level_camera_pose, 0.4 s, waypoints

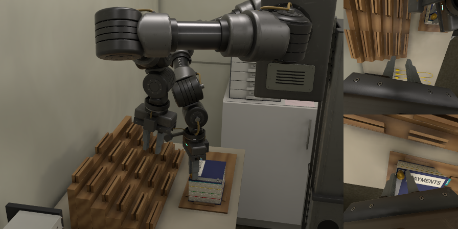R 71 721 1248, 0 100 0, -23 0 97, 26. L -56 571 1136, -11 99 11, 92 14 -36, 28. Base. Camera 830, 0 38 92, 100 0 0
R518680562500600500477500597026 L486643534489599511592514464028 B500500500

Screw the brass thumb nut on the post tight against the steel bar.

R518680562500600500409500542026
